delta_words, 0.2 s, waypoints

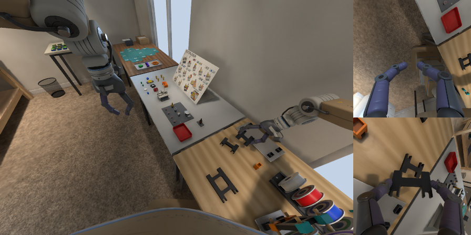R 372 538 343, -57 82 7, -77 -57 30, 80, tips 0 -51 146, 0 46 146. L -206 313 311, 0 100 0, 100 0 -3, 20, tips 0 19 146, 0 -18 147. Base. Camera 1406, 0 74 67, 100 0 0

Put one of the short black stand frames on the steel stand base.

R right 29 up 8 away 42 tipaway 15 ccw 8 tipright 7 close 14t500544490i500441478 L right 0 tipaway 0 close 1t500500500i500501500 B500500501
